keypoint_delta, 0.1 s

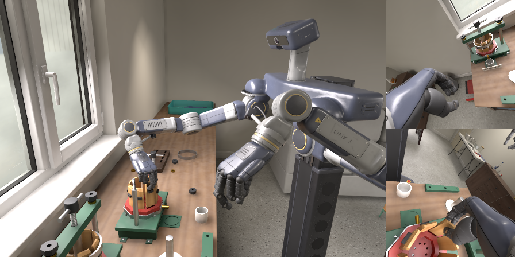R -167 539 916, 1 100 0, 68 -1 -73, 5, tips 15 35 124, 24 56 126, 6 55 125, -10 43 56, -22 42 51. L 93 331 504, 0 100 0, 93 0 37, 16, tips 15 -31 125, 24 -63 125, 6 -63 125, -10 -41 66, -21 -39 60. Base. Camera 735, 0 31 95, 100 -1 0

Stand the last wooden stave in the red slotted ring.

R499503501503499496496499504t501513496i499493497m500491496r500500500l500500500 L500500500504500501495500498t500499500i500500500m500499500r500500500l500500500 B500500500
